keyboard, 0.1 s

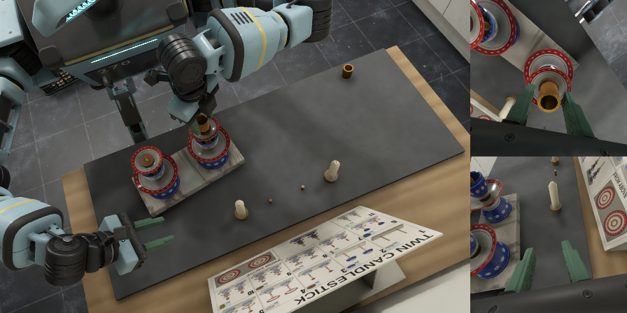R -224 785 204, 65 65 40, 53 0 -85, 39. L -133 705 433, 1 100 0, 53 0 85, 41. Base. Camera 916, -7 90 44, 100 8 0

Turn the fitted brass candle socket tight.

L> q12
